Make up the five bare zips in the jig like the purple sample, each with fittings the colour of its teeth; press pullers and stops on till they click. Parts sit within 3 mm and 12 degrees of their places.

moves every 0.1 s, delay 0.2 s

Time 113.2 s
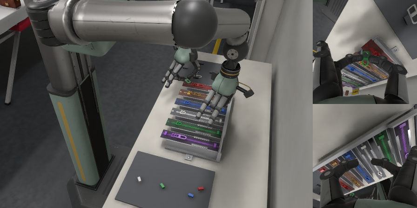C542 R555663421495600495429493430027t500477629i523602630m500521631r477602630e518559376 L531669471503598483591504542010t500517629i523409639m500489631r477408637e557573550

R473499444500528499500 L492499440504474503500
R474499444500527500500 L492498440503475504500
R474500443500527500500e458502459 L492499441502475504500e489486434
R474500444500527499500e455501463 L493500444502476503500e486485439
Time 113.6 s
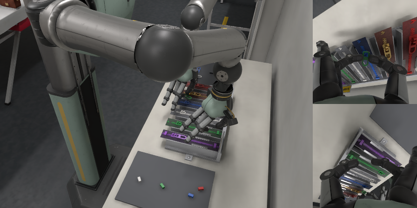C542 R544663396495600498406494466027t500477629i523602629m500521631r477602629e504560352 L527669445503599490568505574010t500517629i523409639m500489631r477410638e562573514

R474500446500527499500e455503468 L494501453501480503500e486501457
R475502446500528500500 L494502464500483503500
R478513450499526500500 L497503476500488502500
R481525457499522499500 L498504488500494501500
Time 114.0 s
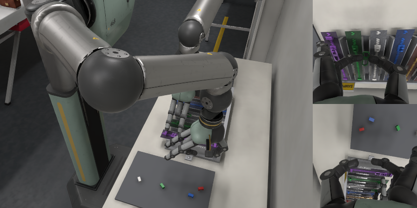C542 R533664371496600501400496508027t500477629i523602629m500521631r477602629e483561334 L524670422500600494539505592010t500517629i523409639m500489631r477410638e556570488

R486532470499515499500 L500503495
R491533484499508500500 L500501499499499500500
R496525494500503500500
R499515499500501500500
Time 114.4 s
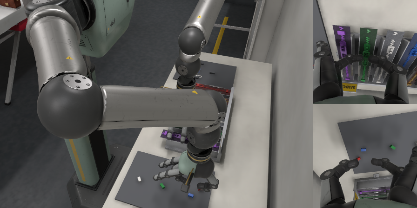C542 R526675354497600501407496536027t500477629i523602629m500521631r477602629e469568327 L524671416499600495531505595010t500517629i523409639m500489631r477410638e553573482

R499508501
hold
R499499501
hold
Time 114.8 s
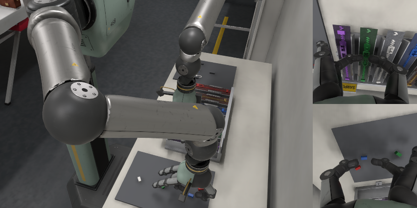C542 R526682353496600502407496538027t500477629i523602629m500521631r477602629e469572327 L524671416499600494530506595010t500517629i523409639m500489631r477410638e553573482

L500499502
hold
R500499502
R500498504
hold
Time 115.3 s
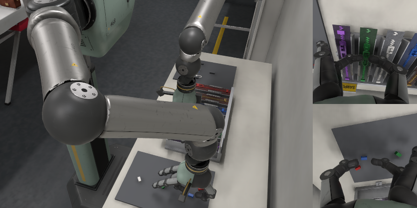C542 R526682353497600502407496538027t500477629i523602629m500521631r477602629e469572327 L524671416499600494531506595010t500517629i523409639m500489631r477410638e553573482

hold
hold
R500503502 L498503501
R500507503t500502500m500498500 L498507501
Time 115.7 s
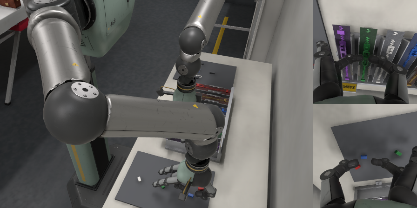C542 R526681354497600502407496538027t500477629i523602629m500521631r477602629e470572327 L524671416499600494531506595010t500517629i523409639m500489631r477410638e553573482

R500508503t500505500m500495500e507501503 L498507501
R500507502 L499505501
R499504501t500504500m500495500 L499504501
R499502501t500503500m500495500 L499504502
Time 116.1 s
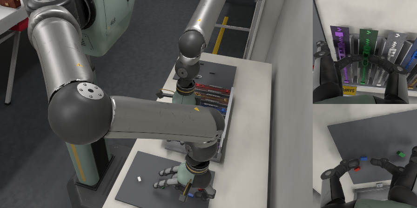C542 R526684354496600502407496538021t500480629i523602629m500518631r477602629e471573327 L524674416499600494531506595010t500517629i523409639m500489631r477410638e553574482

R500500501t500503500m500495500 L499503501
Rt500503500m500495500 L499502501
Rt500504500m500495500
R499498501t500500499i500500501m500498499 L499501501
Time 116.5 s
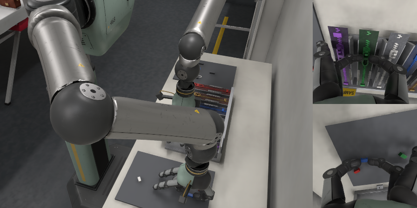C542 R526686354496600502407496538013t500483630i523602629m500513631r477602629e472573328 L524675416499600494530506595010t500517629i523409639m500489631r477410638e553575482

R499498501t500501498i500497503m500497498r500496504
R500498501t500502498i500495504m500495497r500494505
R500498501i500494505r500494505
R500497501i500494505m500496499
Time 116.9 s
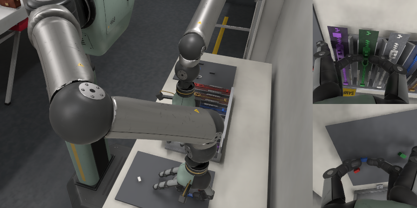C542 R526685354497600502407496538010t500484629i523601630m500511630r477601631e471573328 L524675416499600494530506595010t500517629i523409639m500489631r477410638e553575482

Ri500494504m500497499r500496503
R499498501i500495504r500496503
hold
hold
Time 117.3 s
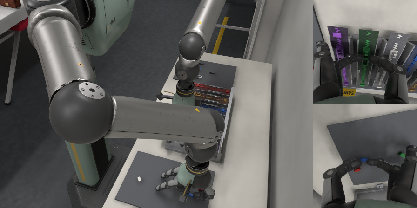C542 R526685354497600502407496538010t500484629i523593637m500511631r477595636e471573328 L524675416499600494531506595010t500517629i523409639m500489631r477410638e553575482

Rr500498501 L498500501
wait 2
Ri500501499r500499501 Lt500498499i500496497m500503499
L498499501t500499500i500499499m500501500
Lt500501500i500499500m500499500
Ri500499501 L498498501
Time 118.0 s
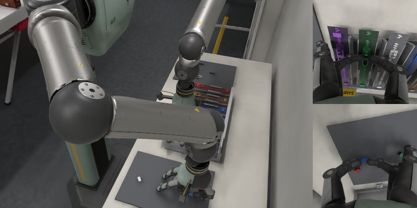C542 R526685354497600502407496538010t500484629i523592638m500511631r477591638e471573327 L524675416499600494530506595010t500517629i523409639m500489631r477410638e553575482

R499498501 L498497501t500502500m500498500
R499494501 L499494502i500499500m500498500
R500489502i500501499 L500490503500501500500t500504500m500496500
R499484503500501500500 L502488509500504500500t500506500i500495496m500492500r500494496
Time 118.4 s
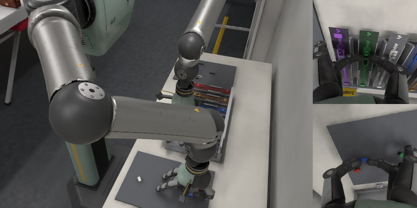C542 R526685354497600502407496538010t500484629i523592638m500511631r477591638e471573327 L523675416499600494531506595012t500518629i523409639m500488631r477410638e553575482

R499478506500503500500 L504488517500508500500i500494495m500492500r500491494
R499470517500507500500i500499500 L508490531500514500500t500503500i500492493r500491494
R498466530500513500500e502493501 L511492544500520500500t500501500i500493495r500494495e514486537
R498473545499519500500e514491505 L514496554500524500500i500495496r500497497e513486546
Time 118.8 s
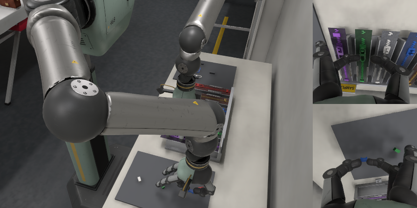C542 R526678355497600502408496539010t500484629i523593637m500511631r477591639e470570327 L524671419499600494537506593024t500522629i523408638m500481631r477405635e555572485

R498485557499524501500e527493512 L515499558501527500500i500496497r500498498e513489550
R498493562500527501500e533501516 L516499561501528501500i500495495r500496496e508490553
R498498561500527500500e534503518 L515499559501528501500t500499500i500495496r500496496e505489554
R497500562500528500500e541497525 L515500560501528500500e501491557
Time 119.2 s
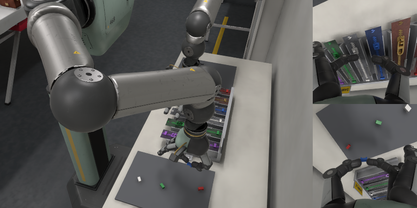C542 R525667373498600502422497563010t500484629i523591638m500511631r477591639e475566329 L530669442498600496567505574027t500524629i523402633m500479631r477401633e561566505

R497499562500528500500e543496530 L515499560500528500500i500496496e496491559
R497499562500527500500e542504533 L515499560500528500500i500497497
R497500563501528501500e542500539 L515500560501529500500
R497499561501528500500e540495544 L515500559501528500500i500496497r500496496
